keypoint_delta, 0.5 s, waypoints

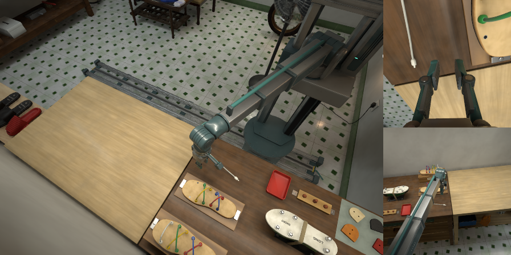R 39 860 360, 4 100 -1, -68 2 -73, 26. Base. Camera 947, -1 84 54, 100 1 0

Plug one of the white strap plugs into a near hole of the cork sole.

R573538553454494542450492546
